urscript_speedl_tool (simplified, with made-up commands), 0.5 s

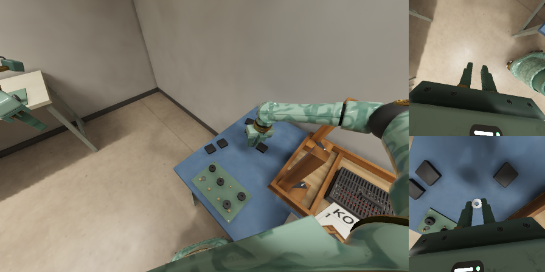R 239 541 404, -1 100 3, 99 1 11, 21. L -493 283 285, -10 98 19, 87 18 -46, 21. Base. Head -15 50. Camera 641, 0 77 64, 100 0 0

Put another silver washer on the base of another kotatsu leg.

right: speedl(in_tool([0.006, 0.267, -0.001, -0.02, 0.07, 0.21]), a=5)
right: rq_move(255)
left: speedl(in_tool([0.000, 0.000, 0.000, 0.00, 0.00, 0.00]), a=5)
left: rq_move(207)
set_base([0.000, 0.000, 0.000])
set_head([0.00, 0.00])
